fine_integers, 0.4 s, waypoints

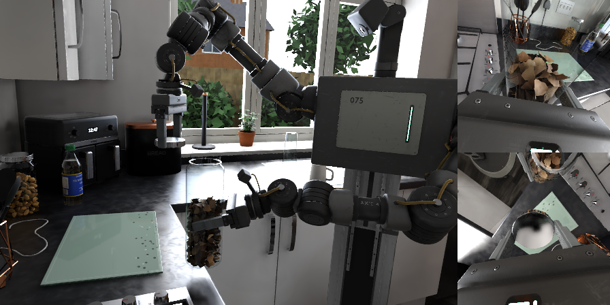R 431 -494 320, 0 0 -100, 99 14 0, 77. L 478 -372 147, 35 -89 -30, -93 -36 0, 91. Camera 1155 -1 473, -89 -40 -20, -41 91 4
43124,-49430,32047,-20577,-23729,-42,7715,47754,-37223,14698,17357,-11846,12774,9051

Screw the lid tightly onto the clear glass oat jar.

46215,-40295,34542,-17282,-26117,-50,6724,47702,-37131,14910,17334,-11811,12796,8047
